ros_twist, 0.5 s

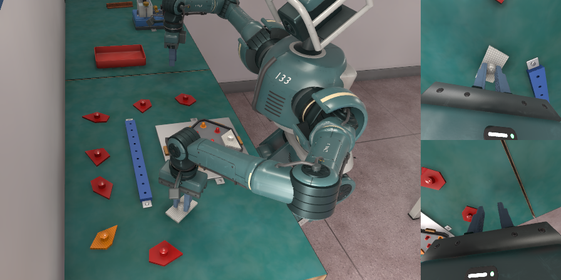R 328 -383 108, -1 0 -100, -34 -94 0, 30. L 429 222 20, 0 0 -100, 77 -64 0, 18. Base. Camera 588 813 762, -26 -72 -64, -96 28 8

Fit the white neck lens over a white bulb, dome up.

right_twist: {linear: {x: 0.000, y: 0.000, z: 0.000}, angular: {x: 0.00, y: 0.00, z: 0.00}}
right_gripper: {position: 0.030}
left_twist: {linear: {x: -0.009, y: -0.051, z: 0.108}, angular: {x: 0.00, y: 0.00, z: -0.77}}
left_gripper: {position: 0.000}
cmd_vel: {linear: {x: 0.000, y: 0.000}, angular: {z: 0.000}}
